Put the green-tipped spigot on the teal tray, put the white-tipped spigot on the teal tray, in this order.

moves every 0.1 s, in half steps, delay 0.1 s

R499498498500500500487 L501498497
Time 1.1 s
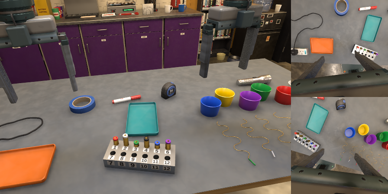C532 R554561382500600500594500534128e635507360 L435560354500600500594500534128e391505282

R492502494500496500500
R477506489500490500477
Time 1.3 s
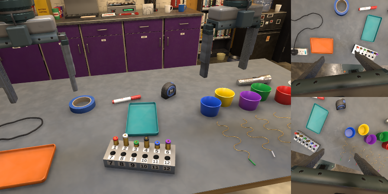C532 R554561382500600500594500534115e635507360 L435560354500600500594500534128e391505282

R454516482500480500500
R428524474500470500487
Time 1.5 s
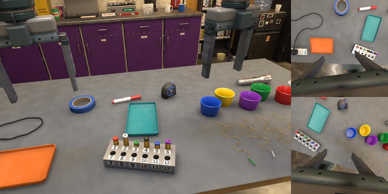C532 R552562381500600500593500538103e634507360 L436559354500600500594500534128e391505283

R409532467500462500500
R399534464500458500487
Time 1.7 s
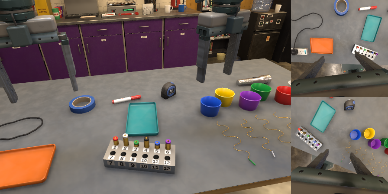C532 R545564379500600500588500547090e629508362 L435559354500600500594500534128e391505283

R397534463500456500500e406514529
R396534461501456502488e401512525
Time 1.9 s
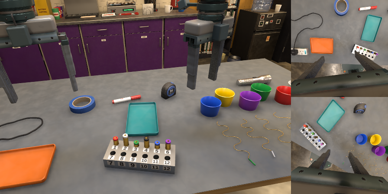C532 R536568376501600499581500558077e622509365 L435560354500600500594500534128e391505283

R396536461501454502500e398516522
R396540461501454502487e396522518
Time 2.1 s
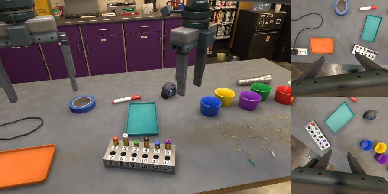C532 R526571373500600500572500569065e613510368 L435560354500600500594500534128e391505283

R397542463501454502500
R399544464501456502488
